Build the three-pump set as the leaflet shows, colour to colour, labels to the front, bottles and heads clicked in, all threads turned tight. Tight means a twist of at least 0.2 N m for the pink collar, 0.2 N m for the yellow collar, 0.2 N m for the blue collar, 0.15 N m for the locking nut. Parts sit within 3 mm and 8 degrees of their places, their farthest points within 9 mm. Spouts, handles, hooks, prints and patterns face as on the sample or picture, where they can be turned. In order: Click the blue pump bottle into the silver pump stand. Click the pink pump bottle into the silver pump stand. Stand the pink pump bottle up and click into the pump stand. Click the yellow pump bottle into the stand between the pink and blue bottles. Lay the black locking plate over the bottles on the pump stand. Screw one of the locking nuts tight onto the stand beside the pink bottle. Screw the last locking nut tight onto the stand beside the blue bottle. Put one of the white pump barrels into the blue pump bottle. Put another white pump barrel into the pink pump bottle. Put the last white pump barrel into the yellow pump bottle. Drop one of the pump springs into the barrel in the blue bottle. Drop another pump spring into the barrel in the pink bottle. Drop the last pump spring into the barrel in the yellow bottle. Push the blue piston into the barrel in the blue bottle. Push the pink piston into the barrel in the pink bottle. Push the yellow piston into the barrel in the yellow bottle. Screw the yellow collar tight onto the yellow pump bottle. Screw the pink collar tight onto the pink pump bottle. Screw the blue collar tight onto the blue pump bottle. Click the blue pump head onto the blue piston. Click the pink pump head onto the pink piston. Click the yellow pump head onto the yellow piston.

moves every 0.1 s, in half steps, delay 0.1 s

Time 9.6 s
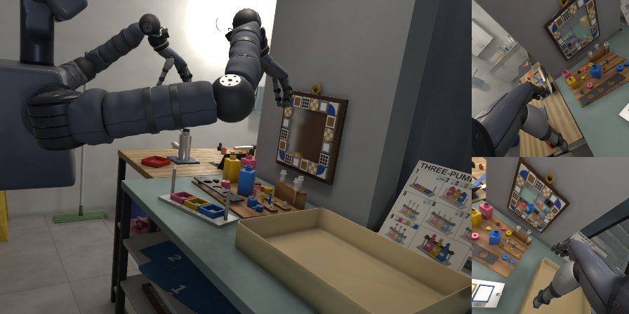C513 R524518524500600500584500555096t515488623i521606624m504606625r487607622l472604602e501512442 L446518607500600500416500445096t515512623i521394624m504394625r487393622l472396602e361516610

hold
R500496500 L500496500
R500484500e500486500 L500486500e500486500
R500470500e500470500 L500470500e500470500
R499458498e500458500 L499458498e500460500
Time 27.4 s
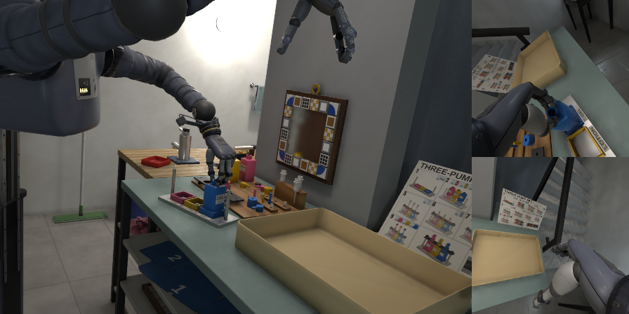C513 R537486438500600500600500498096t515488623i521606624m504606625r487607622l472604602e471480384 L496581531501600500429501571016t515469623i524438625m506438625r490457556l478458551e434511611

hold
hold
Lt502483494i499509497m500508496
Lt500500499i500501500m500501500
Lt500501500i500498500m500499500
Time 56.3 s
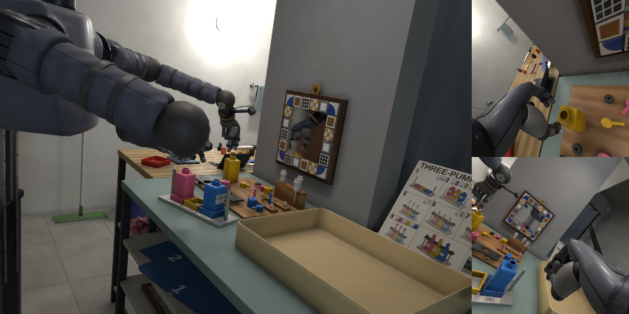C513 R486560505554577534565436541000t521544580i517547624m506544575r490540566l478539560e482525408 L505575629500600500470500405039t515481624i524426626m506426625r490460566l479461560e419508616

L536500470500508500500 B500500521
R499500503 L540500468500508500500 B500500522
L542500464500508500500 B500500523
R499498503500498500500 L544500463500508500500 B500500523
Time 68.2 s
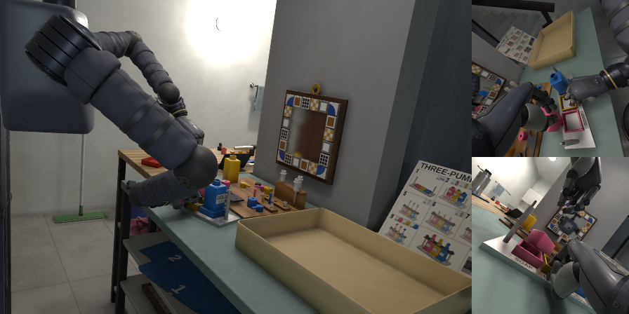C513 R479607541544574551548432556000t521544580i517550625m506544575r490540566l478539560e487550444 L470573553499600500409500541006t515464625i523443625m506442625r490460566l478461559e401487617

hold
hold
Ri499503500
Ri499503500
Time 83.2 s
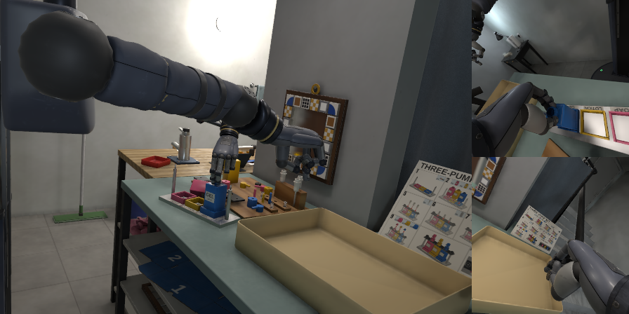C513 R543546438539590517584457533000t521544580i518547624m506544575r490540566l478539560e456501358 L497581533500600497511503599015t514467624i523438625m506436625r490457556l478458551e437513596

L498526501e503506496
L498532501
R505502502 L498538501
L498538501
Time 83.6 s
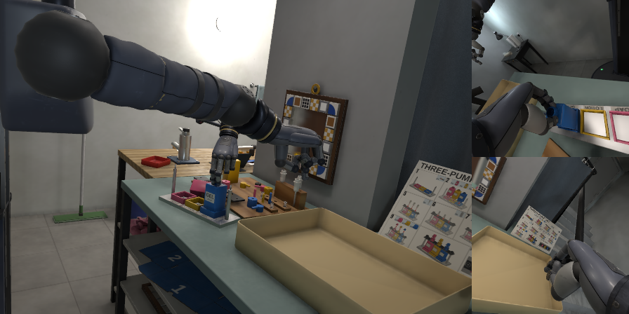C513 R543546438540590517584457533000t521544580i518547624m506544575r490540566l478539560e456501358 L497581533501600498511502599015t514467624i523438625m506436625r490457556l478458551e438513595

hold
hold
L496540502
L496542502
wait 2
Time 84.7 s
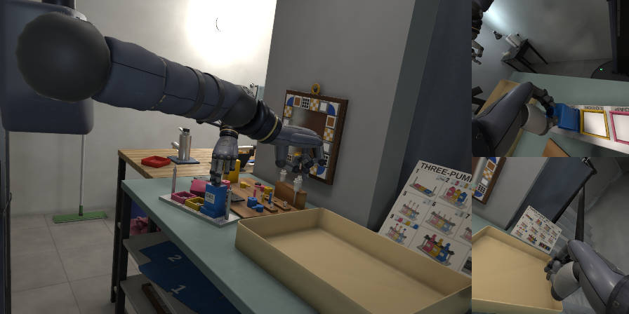C513 R543546438540590517584457533000t521544580i518547624m506544575r490540566l478539560e456501358 L497582532501600498511501599015t514467624i523437625m506436625r490457556l478458551e438513595

L498492501
L498490501
hold
hold
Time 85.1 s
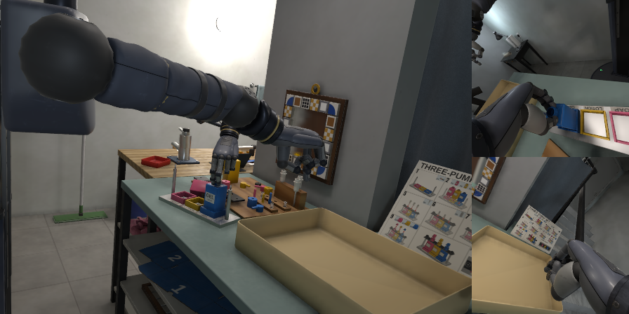C513 R544546438539590517584457533000t521544580i518547624m506544575r490540566l478539560e456501358 L497581532500600498511502599015t514467624i523437625m506436625r490457556l478458551e437513596

R511496512 Lt502482494i499509497m500509496
R528492528 L498490501t501500500i500501500m500501500
R549488547e568496535 L498478501t500501500i500498500m500499500
R564484561e581492548 L499462507t500502500i500497500m500498500
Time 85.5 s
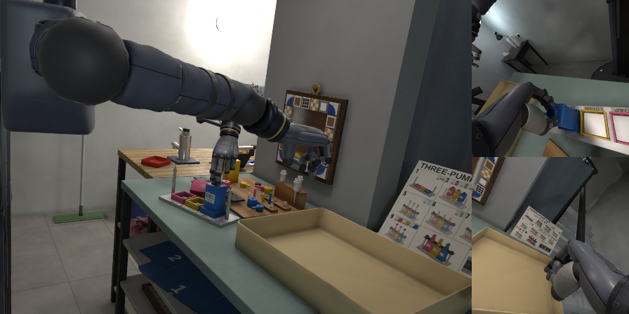C513 R548545442539590517584457533000t521544580i518547624m506544575r490540566l478539560e460501360 L497581532500600498511502599019t514469624i523436626m506434626r490457556l478458551e437513596

R573480570e585490559 L508450528t500503499i500497499m500497499e499484507
R576482571e580492567 L518454552t500510500i500491500m500491500r500501502l500501501e494480510
R575480569e574492568 L527470565506500503500t501517500i500483500m500484499r500500504l501502505e504476500
R570482565e564490566 L526494568514500509500t501519501i500483501m500484500r500501504l500501504e514480488
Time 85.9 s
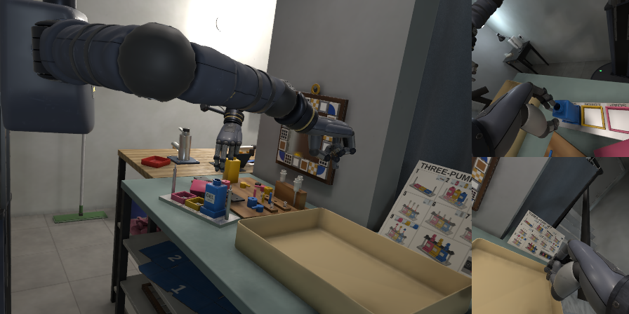C513 R564541457539591517584458534000t521544580i518547624m506544575r490540566l478539560e477499372 L499571540501600498511502599032t514476624i523429625m506428626r490457557l478459551e436509598

R555486550 L522510556522498516500i500489500r500503504l501502504
R538490534 L516514544531496520500r500503504l501502503
R519496515 L511520535533496521500r500502504l501501503
R504498503 L507528530533498521500r500500502
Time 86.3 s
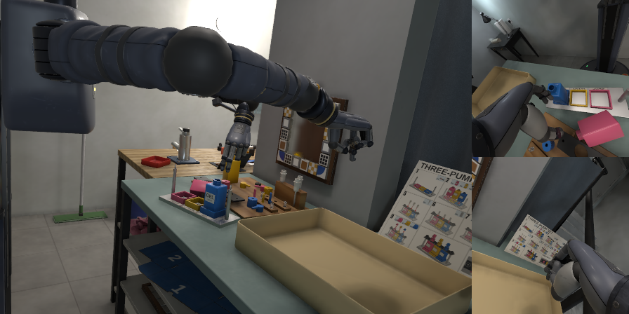C513 R575539467539590517584457534000t521544580i518547624m506544575r490540566l478539560e488497384 L503573553488598516510486598062t515492625i523415625m506415626r490460563l479462557e441505593

R499500498 L502536526532498522500r500500502l500500501
L499540523532496522500l500500501
L497544520533496521500r500499502l500500501
L494548514533498519500
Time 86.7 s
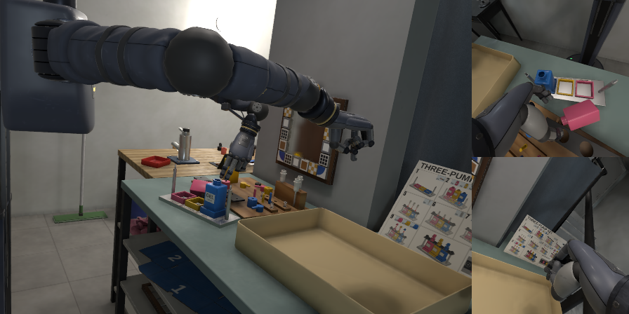C513 R575539467539590517584457533000t521544580i518547624m506544575r490540566l478539560e489498385 L503581559472588537512464593062t515492625i523415625m506414626r490460565l479461559e449507582

L490552507530498518500
L490552503527498517500
L490546498517498511500e514532450
L489534497e504514482
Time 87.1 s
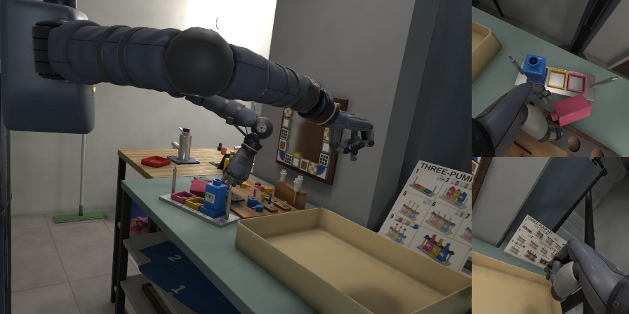C513 R575539467540590517584457533000t521544580i518547624m506544575r490540566l478539560e489498385 L501591561460574554516448584062t515492625i523415625m506414626r490460566l479461559e455515568

L494518501
L496506502
hold
hold
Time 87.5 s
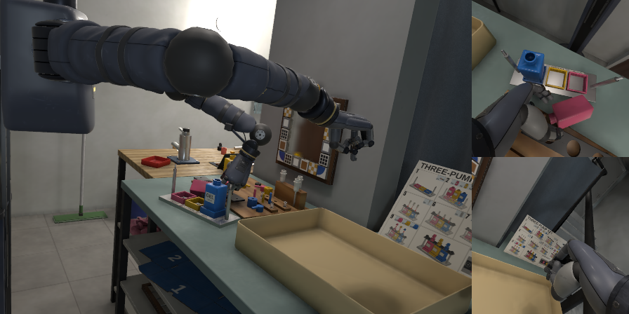C513 R575538467540590517584457533000t521544580i518547624m506544575r490540566l478539560e489498385 L500594561459573555516447583062t515492625i523415625m506414626r490460566l479461559e456517565

hold
L494514505
L487526514
L481530519501500502500
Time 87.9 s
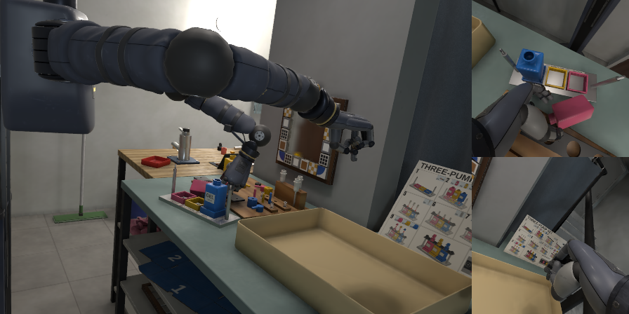C513 R575539467539590517584457533000t521544580i518547624m506544575r490540566l478539560e489498385 L499595561459573555516447583062t515492625i523415625m506414626r490460566l479461559e456517566

L479524520
L481518515
L485514510500498500500
L492508506
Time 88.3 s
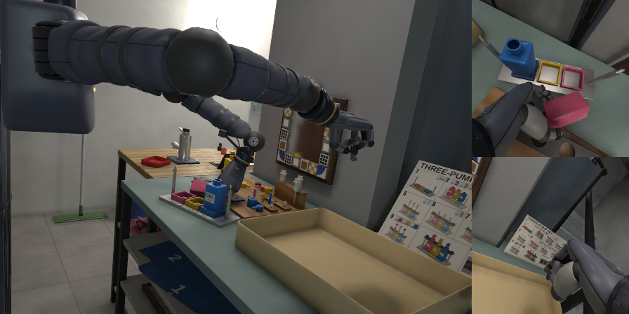C513 R575539467539590517584457533000t521544580i518547624m506544575r490540566l478539560e489498385 L495601565459573555517447583062t515492625i523415625m506414626r490460566l479461559e453519570

hold
L500500500
hold
Lt500497500i500504500m500504500
Lt500490500i500512500m500512500
Li500512500m500512499
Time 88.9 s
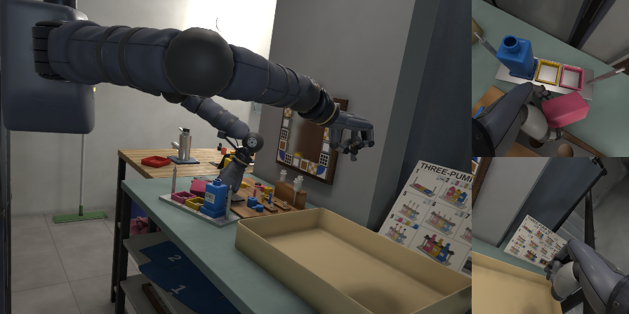C513 R575539467539590517584457533000t521544580i518547624m506544575r490540566l478539560e489498385 L494602566458573555516447583061t515492625i523416625m506415626r490460566l479461559e453520571

Lt500490499i500505500m500506499
Lt500496499r500500499
Lt501484497i499507499m500507498r500500497l500499498
Lt502474494i499514497m500514496l501500497
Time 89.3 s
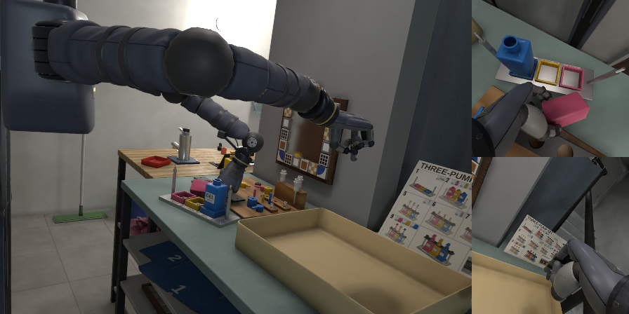C513 R575539467539590517584457533000t521544580i518547624m506544575r490540566l478539560e489498385 L494602566458573555516447583046t515485625i524423626m506423625r490459566l479461559e453520571

Lt503471493i499516497m500515496r500500497l501500497
Lt503469492i499518496m500517495r500500497l501499498
Ll500500498
Lr499500497l500500498
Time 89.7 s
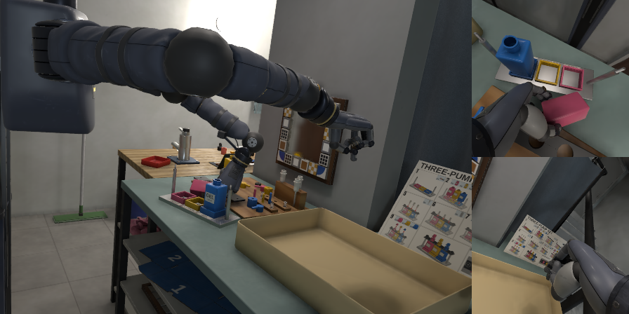C513 R575539467539590517584457533000t521544580i518547624m506544575r490540566l478539560e489498385 L494602566458573555516447583044t515484624i524425625m506425625r491460562l479461556e453520571

Ll500500498
L498498501t503470492i498516497m499515496r500500497l500499498
L498494501t503471493i498515497r500499497l500499498
L497488499t503473493m499514496
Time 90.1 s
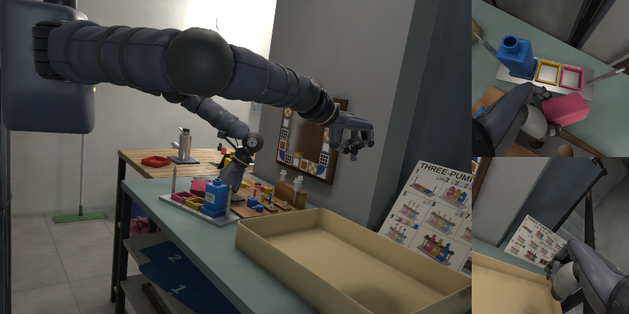C513 R575539467539590517584457533000t521544580i518547624m506544575r490540566l478539560e489498385 L494602566458573555516447583043t515484624i524425625m507425625r490460559l479460553e453520571

L496480497t503474494i499515497l500499499
L496478497t502475494i499514497m500513496r500499499l500499499
L496476497
L496480497t502476495m500512497r500499499
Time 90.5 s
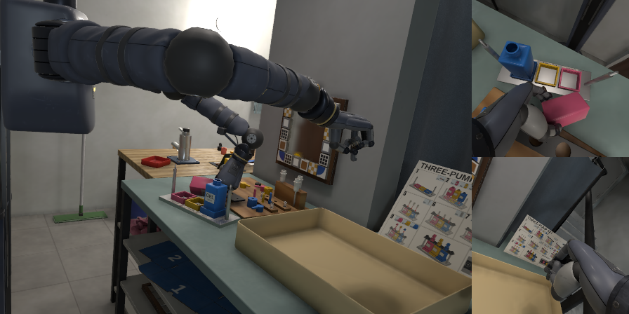C513 R575539467539590517584457533000t521544580i518547624m506544575r490540566l478539560e489498385 L494598566458573555516447583044t516484624i524425625m506425625r490459557l478459551e452517573

L497488499i498513498r500499499
hold
L500498500
hold
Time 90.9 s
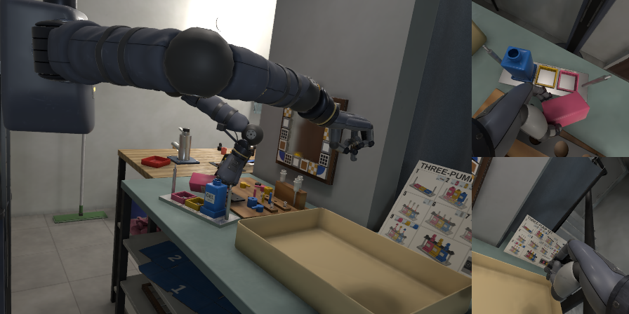C513 R575539467539590517584457533000t521544580i518547624m506544575r490540566l478539560e489498385 L493596565458573555516447583044t516484624i523425626m507425625r490458556l478459551e452515575

L500496500
L498480501501500497500
L496462505502498495500e492458527
L486456512502494483500e476444558
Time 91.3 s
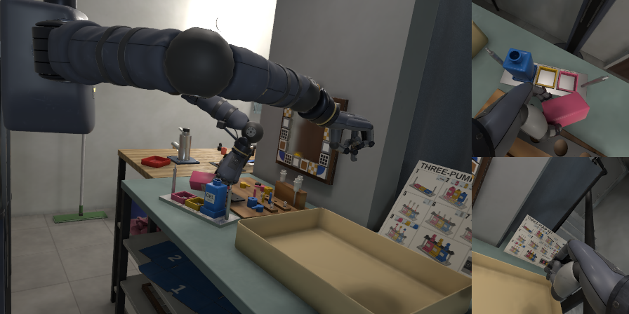C513 R575539467539590517584457533000t521544580i518547624m506544575r490540566l478539560e489498385 L493594565459573555516446583044t516484624i523425626m507425625r490457556l478459551e451514576

R498498501 L476458519504490473500e452440581
L472468524505488466500e442442582
L472478524504488464500
L469486523505488466500
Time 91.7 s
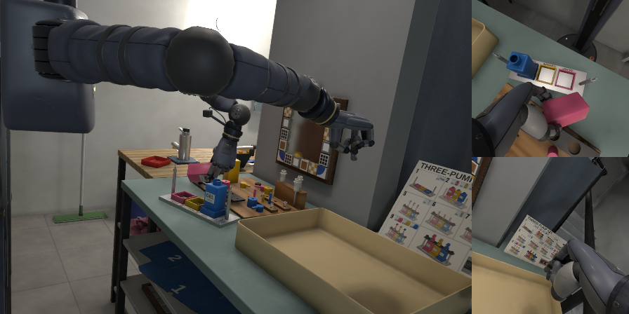C513 R575538467540590517584457533000t521544580i518547624m506544575r490540566l478539560e489497385 L489585570471578555497442581044t516484624i523425626m507425625r490457556l478459551e443501591

L471488522505488466500
L471490522505488466500
L469492523505488466500
L467494524505488466500
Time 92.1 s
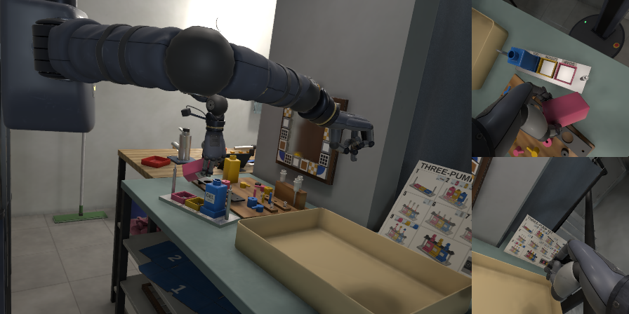C513 R575539467539590517584457533000t521544580i518547624m506544575r490540566l478539560e489497385 L483583575487582556475443578044t516484624i523425626m507425625r490457556l478459551e429493604

L467494524505488466500
L469494523505490466500e423514538
L472494524505490466500
L470494525505488466500
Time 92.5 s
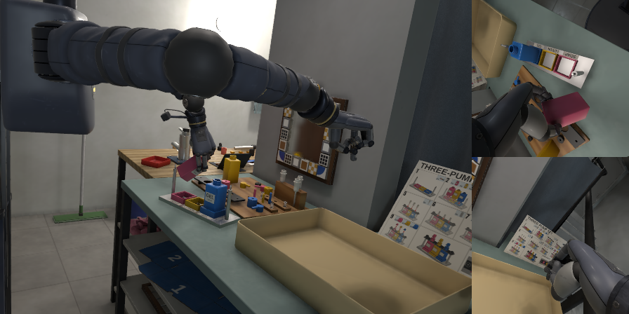C513 R575539467539590517584457533000t521544580i518547624m506544575r490540566l478539560e489498385 L477582580504581558454450573044t516484624i523425626m507425625r490457556l478459551e413493613

L470492525505488466500
L470496525507488465500
L472494524506488463500
L472494524506488463500
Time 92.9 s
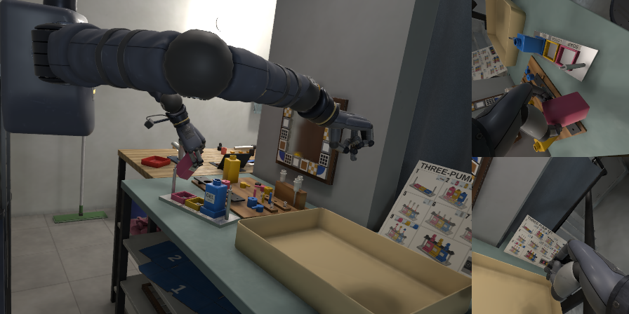C513 R575538467539590517584457533000t521544580i518547624m506544575r490540566l478539560e489498385 L471580586519576562436462566044t516484624i523425626m507425625r490457556l478459551e396498619

L472496524507488465500
L472498524507488465500
L472500524507488465500
L470504525507488465500e445520495
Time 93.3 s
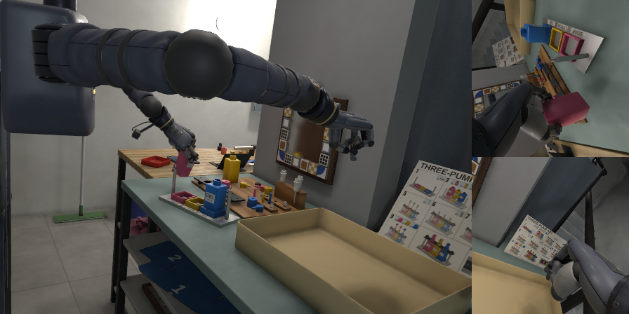C513 R575539467539590517584457533000t521544580i518547624m506544575r490540566l478539560e489498385 L465579591532567567422479559044t516484624i523425626m507425625r490457556l478459551e379505621

L473512526507490465500e461516494
L477530521505492470500
L482546516503492476500
L491544509503496485500
